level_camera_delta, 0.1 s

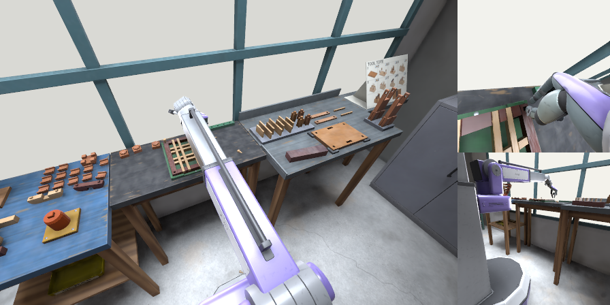R -164 608 834, 1 100 0, 36 0 93, 0, tips 15 39 122, 16 61 122, 6 37 87, -8 32 79, -18 32 71. Base. Camera 1487, 0 68 73, 100 0 0

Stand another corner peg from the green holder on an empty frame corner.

R526493485500505500508t500489499i499506501m500500499r500500500l501501500
